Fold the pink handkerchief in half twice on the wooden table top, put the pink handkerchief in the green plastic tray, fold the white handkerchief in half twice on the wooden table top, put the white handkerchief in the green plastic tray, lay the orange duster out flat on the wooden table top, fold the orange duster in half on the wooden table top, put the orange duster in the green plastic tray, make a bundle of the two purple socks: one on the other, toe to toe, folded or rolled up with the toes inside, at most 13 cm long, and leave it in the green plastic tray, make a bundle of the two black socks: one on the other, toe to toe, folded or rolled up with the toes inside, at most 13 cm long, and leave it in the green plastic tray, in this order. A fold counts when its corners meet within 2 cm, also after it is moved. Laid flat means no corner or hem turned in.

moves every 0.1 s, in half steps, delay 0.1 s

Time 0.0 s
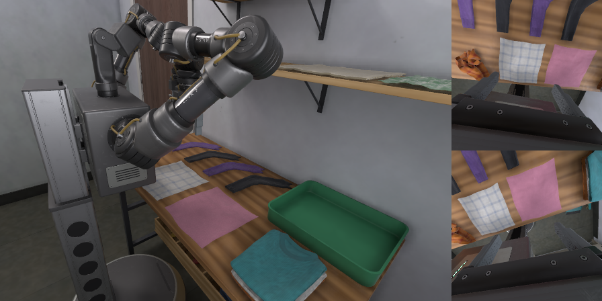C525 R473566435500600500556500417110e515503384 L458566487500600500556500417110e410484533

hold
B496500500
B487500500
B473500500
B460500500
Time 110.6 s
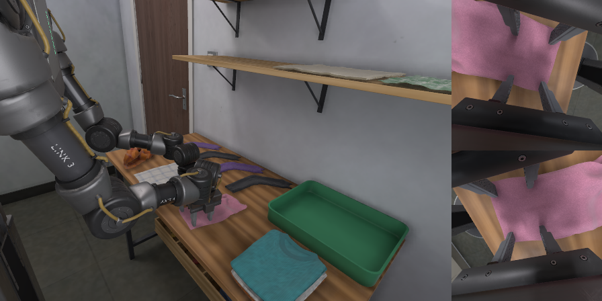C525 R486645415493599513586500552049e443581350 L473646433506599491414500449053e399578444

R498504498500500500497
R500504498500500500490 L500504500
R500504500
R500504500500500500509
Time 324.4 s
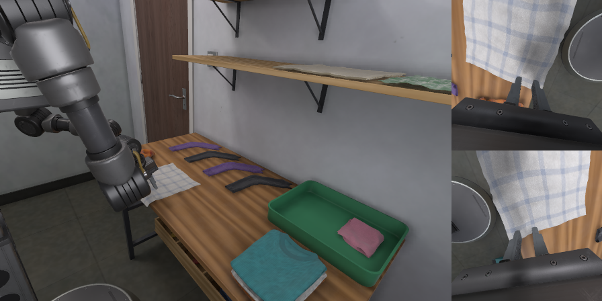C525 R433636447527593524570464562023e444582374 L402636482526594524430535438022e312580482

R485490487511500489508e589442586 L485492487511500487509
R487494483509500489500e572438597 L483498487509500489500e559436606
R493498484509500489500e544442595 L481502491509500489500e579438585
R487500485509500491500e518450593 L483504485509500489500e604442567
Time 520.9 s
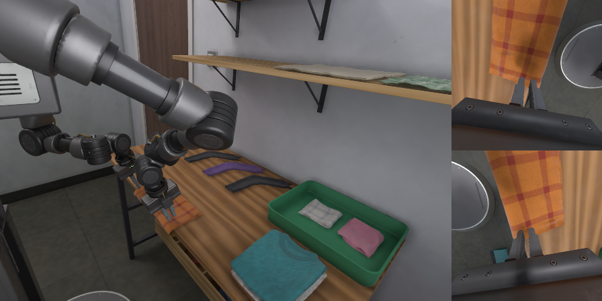C525 R460638412523594523571467563017e495539370 L420639458526594520430533437018e341587446

R483480485520502473509e481536491 L483480485523500477509e433490444
R477484483522502473500e476540492 L479482483526498476500e425484445
R475490478522500471508 L475490480526498474508e423480453
R471502478522500471500 L473502476524500473500e426480473
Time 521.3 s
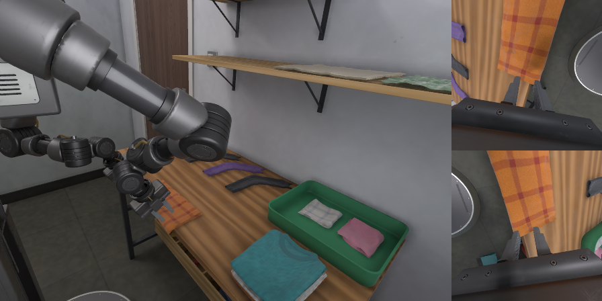C525 R457635409539585535564447556034e492544368 L416635455539585535436553444035e329585437

R471516476522500473506 L473516476524500473506
R477526481520500475500 L477526481522500475500
R483530485517500479500e438546532 L483530485517500479500
R493530492513500487500e449540517 L491530491513500485500
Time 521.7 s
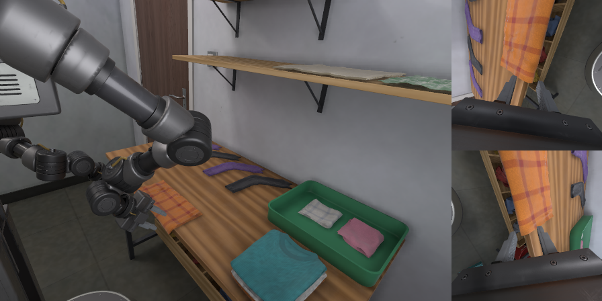C525 R452638405553570547553429547042e482552377 L411638450553571547447571453042e317581434

R498530498508500493500e461528512 L498530498
R502528502504500494500e469522510 L502528500504502496500
R502526502e472520506 L504524502502502496500
R502516502e482514503 L502516502
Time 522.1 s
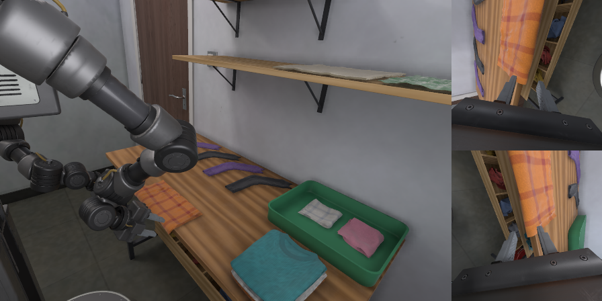C525 R451644404557564551548423543042e473558380 L411644450557565550451576457042e316581434

Re492506499
hold
hold
L500500500
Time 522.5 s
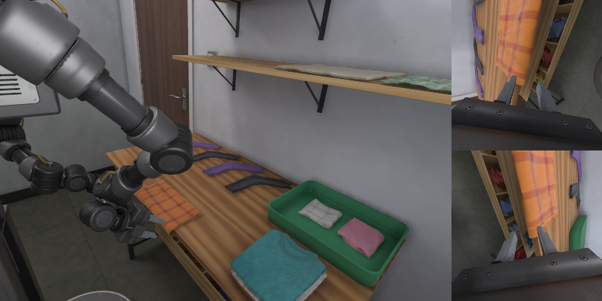C525 R451645405557564551548424543042e471560380 L411645450558564550452577457042e317581435

R502500502 L502500504
R508500506500502498500 L506500506
R513500511 L511500511
R517500513498504498500 L517500513
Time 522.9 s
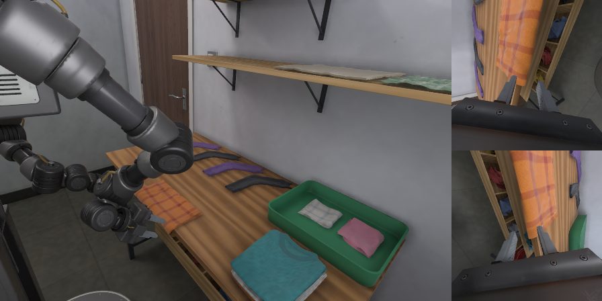C525 R452645405558564550548423542042e471560380 L412645451558564550452577457042e317582435

R521500515496504498503 L521502517500498500503
R523502517496506498500 L523502521
R523502519498504498500 L523500521500500500500
R521500517498504498500 L521500519
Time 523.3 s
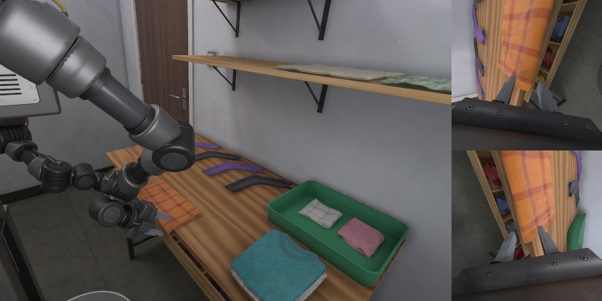C525 R457646409561564547548423542045e472558381 L416646454557564551452577457045e320583437

R519500517498504498500 L519500517
R515500513 L515500513
R509500509498502500500 L510500507
hold
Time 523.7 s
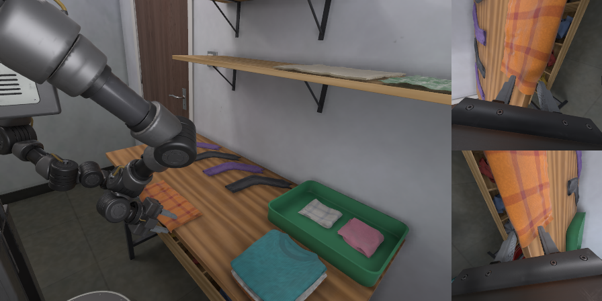C525 R460646412562564545548423542045e472557383 L420646457558564551452577457045e323584439

hold
L500500500
R500500500
hold
R500496500 L500496500
R498492498 L498492500
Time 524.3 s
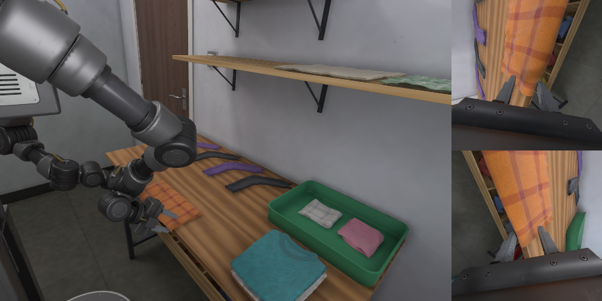C525 R461646412563564544548424543045e473556383 L420646458558564551452577457045e323584439

R498488498 L496488498
R498488498 L498488498
hold
hold
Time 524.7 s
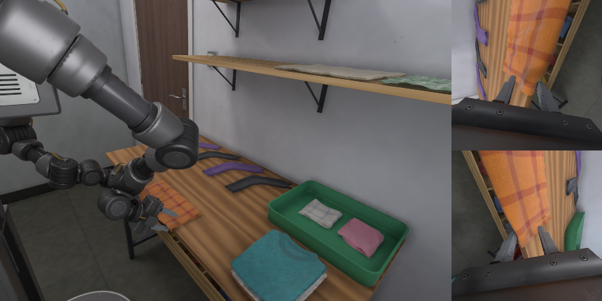C525 R460644412563564544548424543045e474557380 L420644457558564551452577457045e322584439

hold
R498502498500500500489 L498500498500500500489
R496502496500500500480 L496502496500500500480
R496502496 L494502496
R496502498500500500473 L494504496500500500477
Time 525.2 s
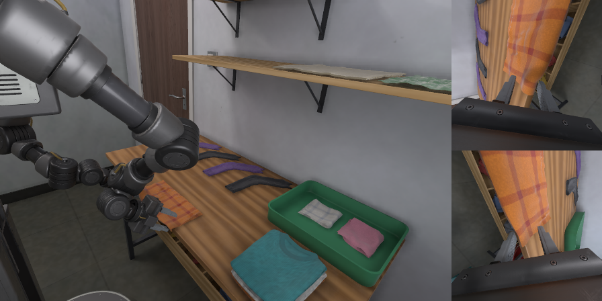C525 R460644411563564544548424543041e474557380 L419644457558564551452577457038e322584439

R496502498
R496502498500500500493 L496504498500500500492
R496502496 L496502498
R496502496 L496502496
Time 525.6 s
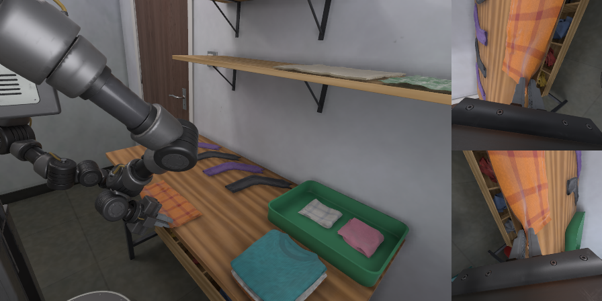C525 R459644411563564544548424543006e474558380 L419644456558564551452577457004e322583438

hold
hold
hold
L500500500500500500495
hold
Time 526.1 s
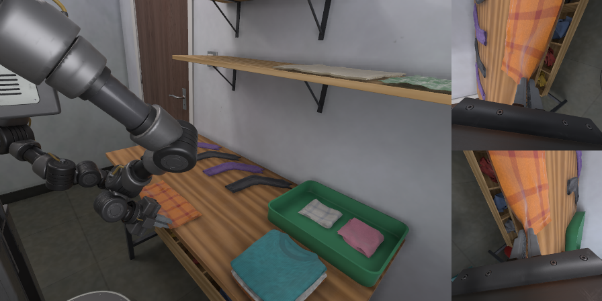C525 R459644410563564544548424543006e473558379 L418645456558564551452577457005e321583438

hold
hold
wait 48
R502492500 L500490502
R502482502 L502480502498502500500
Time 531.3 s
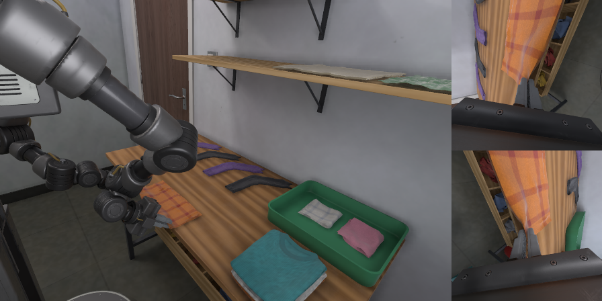C525 R459644410563564544548424543006e473558379 L418645456558564551452577457003e321583438

R504476502498500502500 L504476502496504500500
R504474504 L506476502496504500500
R506474504498500502500 L506474504496502500500
R508472506 L506472506496502500500
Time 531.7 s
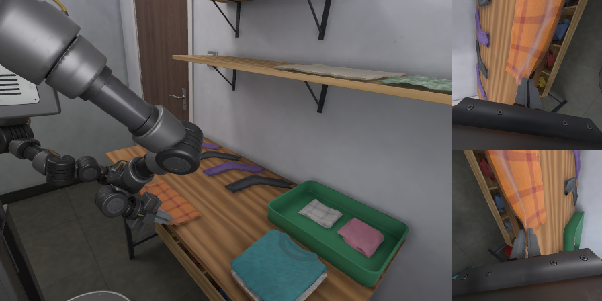C525 R459640411562565543549425543006e477557375 L419641456558565548451576457003e320583440

R510472507498500502500 L505472508496504502500
R509470509498500502500 L507470508496504502500
R509470509496502502500 L511468511496502500500
R511468511496502502500 L513468511496502500500
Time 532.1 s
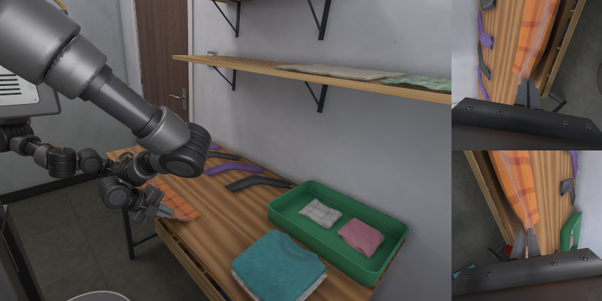C525 R461635412561567542550426545006e481556370 L420635458559567545449574455003e319583442

R515466513496500504500 L515466513494504502500
R517464515498500504500 L519464515494504504500
R521464519496500504500 L521464519494504504500e521506519
R523462521496502504500 L525462522494502502500
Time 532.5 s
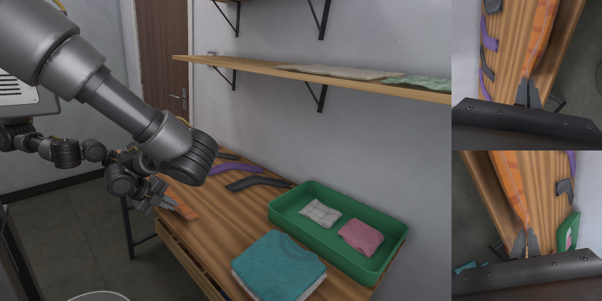C525 R464628415560570540552428546006e484556362 L423628460559570541448572454003e320583444

R525460522496500504500 L525460522492504501500
R525460522496500504500 L527460522492504501500
R529460524498500504500 L528460526494504502500
R530460526498500504500 L530462528494502502500
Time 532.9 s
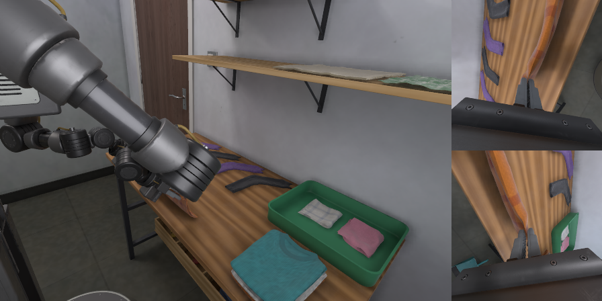C525 R469619420558573536555432549006e483560349 L429619465559573535445568451003e327585449

R534460530500498504500 L534462530494502502500
R534460532500498504500 L536462530494502502500
R536460534500498504500 L538462532494504502500
R536462532498500504500 L538462532
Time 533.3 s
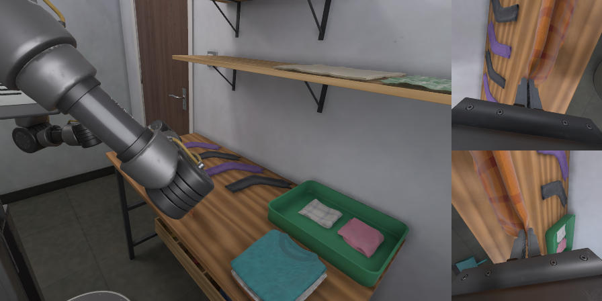C525 R476611426555575536557435550006e478565344 L435611471559575531444565450003e336586452

R538460534498500502500 L538462534496502502500
R540462535500500502500 L538464532
R540464533 L540468533498502502500e564496536
R542466533500498502500 L542468533498502502500
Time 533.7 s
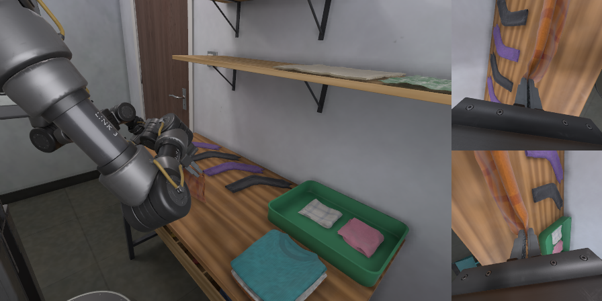C525 R483605432553577535558437551006e470571344 L442605477559576528443564449003e346586455

R540466533 L540470535498500502500
R540468533 L540470533496500502500e551486549
R538470530500500500500 L538474532e536490528
R538474529500500502500 L536476530
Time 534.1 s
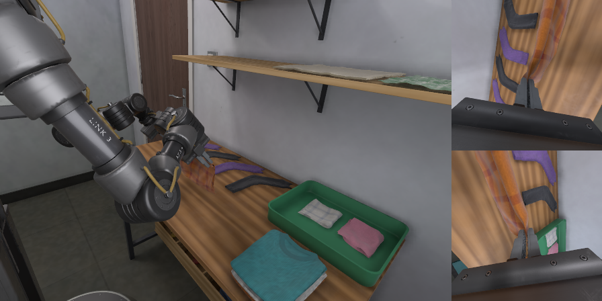C525 R491598438552578536558438552006e464574351 L451598484558577527442562448003e358584466

R534478526 L536478526498500502500
R534480526498500502500 L537480524
R535482524 L535482524500500502500
R533484524 L533484524
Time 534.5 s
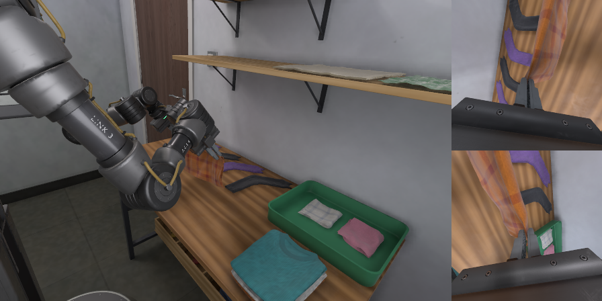C525 R499594444550579535559439552006e463573359 L458594490557578526441561447003e366582467

R531484522500500500500 L531484524500498502500
R529486520 L529486520500498502500
R529486518 L527488520
R527490518498500502500 L525490518500500502500
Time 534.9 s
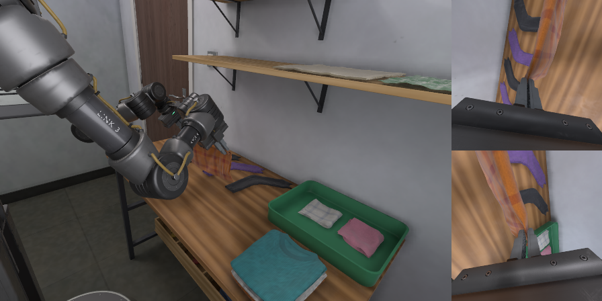C525 R505591449550579535560439553006e467569365 L465591495556579526440560447003e374580468

R525490518 L523490516
R521492515 L523492516
R521490513 L521492515500498500500
R521492513 L521492511500498502500
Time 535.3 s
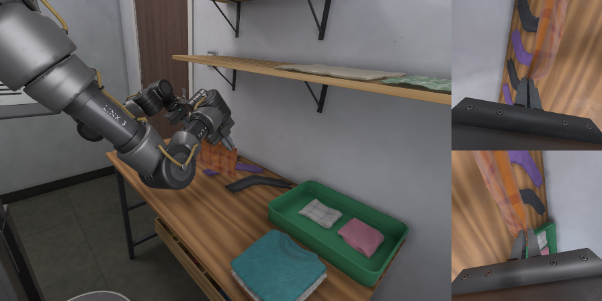C525 R511589453549580534560441553006e471565369 L470589498555579526440559447003e381578466

R521492513 L521492513
R519494511 L519494513
R512496507500500502500
L504498502
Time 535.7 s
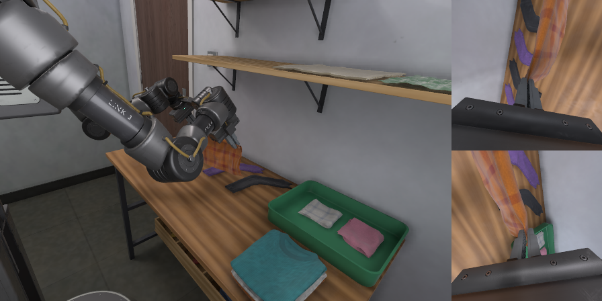C525 R515587455549580534560440553006e474562370 L474588501554580526439559446003e384576466

hold
hold
R500500500
hold
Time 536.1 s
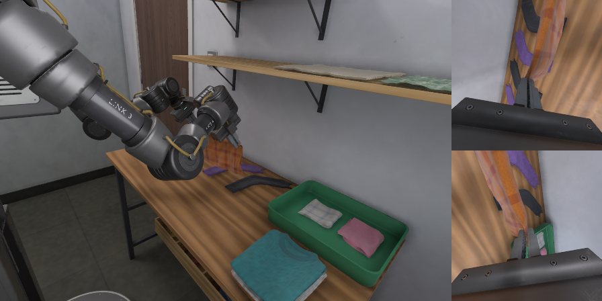C525 R515587455549581534561441553006e474562371 L474588501554580527440559446003e385576465

hold
hold
hold
hold
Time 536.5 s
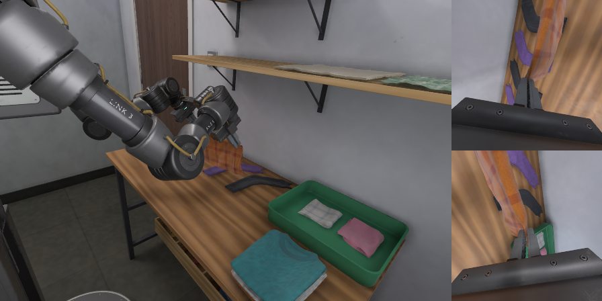C525 R515587455549581534561441553006e474562371 L474588501554580527440559446003e385576465

hold
hold
hold
hold
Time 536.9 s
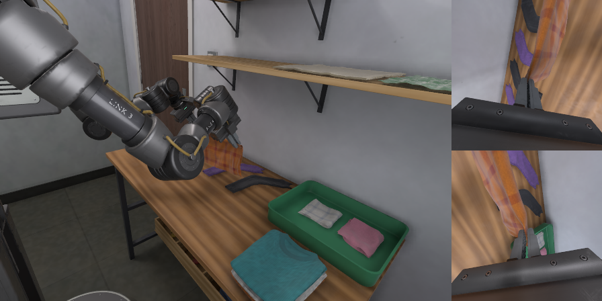C525 R515587455549581534561441553006e474562371 L474588501554580527440559446003e385576465

hold
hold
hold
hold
